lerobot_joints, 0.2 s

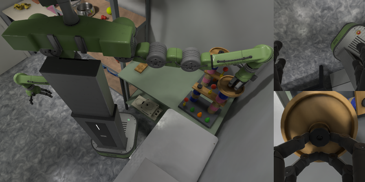R joints 92 79 -5 37 123 144 81, 57 -834 1140, 0 0 -100, 64 -77 0, 27, tips 20 -20 146, 18 23 146, -18 3 140, -18 -6 140. L joints 102 -19 31 94 130 135 148, 11 507 842, 0 0 -100, 51 -86 0, 126, tips 18 74 147, 18 -74 147, -18 -74 147, -18 74 147. Torso joints 773. Base. Camera -546 -357 1942, 53 9 -84, 12 -99 -3
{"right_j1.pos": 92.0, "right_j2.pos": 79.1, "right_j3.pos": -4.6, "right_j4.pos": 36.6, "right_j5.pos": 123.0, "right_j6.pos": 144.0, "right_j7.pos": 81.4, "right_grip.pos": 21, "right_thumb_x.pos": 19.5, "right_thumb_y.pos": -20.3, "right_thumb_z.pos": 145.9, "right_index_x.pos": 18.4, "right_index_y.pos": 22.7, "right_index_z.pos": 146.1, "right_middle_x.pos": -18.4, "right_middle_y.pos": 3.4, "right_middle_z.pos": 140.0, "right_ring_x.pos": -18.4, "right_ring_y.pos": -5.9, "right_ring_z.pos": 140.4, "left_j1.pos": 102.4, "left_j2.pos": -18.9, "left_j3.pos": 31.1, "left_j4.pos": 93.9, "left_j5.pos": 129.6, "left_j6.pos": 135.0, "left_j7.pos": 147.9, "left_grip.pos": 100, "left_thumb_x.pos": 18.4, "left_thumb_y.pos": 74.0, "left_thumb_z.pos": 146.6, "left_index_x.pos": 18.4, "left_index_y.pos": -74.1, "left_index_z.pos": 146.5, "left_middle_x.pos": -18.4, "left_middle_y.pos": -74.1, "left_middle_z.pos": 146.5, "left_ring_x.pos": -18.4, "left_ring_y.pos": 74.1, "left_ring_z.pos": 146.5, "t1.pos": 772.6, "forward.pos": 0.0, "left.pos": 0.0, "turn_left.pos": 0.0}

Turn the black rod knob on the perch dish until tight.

{"right_j1.pos": 91.7, "right_j2.pos": 78.1, "right_j3.pos": -4.1, "right_j4.pos": 37.8, "right_j5.pos": 121.8, "right_j6.pos": 145.7, "right_j7.pos": 85.1, "right_grip.pos": 10, "right_thumb_x.pos": 18.8, "right_thumb_y.pos": 16.8, "right_thumb_z.pos": 124.2, "right_index_x.pos": 18.4, "right_index_y.pos": -27.5, "right_index_z.pos": 113.2, "right_middle_x.pos": -18.4, "right_middle_y.pos": -26.0, "right_middle_z.pos": 119.2, "right_ring_x.pos": -18.4, "right_ring_y.pos": 24.6, "right_ring_z.pos": 118.9, "left_j1.pos": 102.4, "left_j2.pos": -18.9, "left_j3.pos": 31.1, "left_j4.pos": 93.9, "left_j5.pos": 129.5, "left_j6.pos": 135.0, "left_j7.pos": 148.0, "left_grip.pos": 100, "left_thumb_x.pos": 18.4, "left_thumb_y.pos": 74.0, "left_thumb_z.pos": 146.6, "left_index_x.pos": 18.4, "left_index_y.pos": -74.1, "left_index_z.pos": 146.5, "left_middle_x.pos": -18.4, "left_middle_y.pos": -74.1, "left_middle_z.pos": 146.5, "left_ring_x.pos": -18.4, "left_ring_y.pos": 74.1, "left_ring_z.pos": 146.5, "t1.pos": 772.6, "forward.pos": 0.0, "left.pos": 0.0, "turn_left.pos": 0.0}
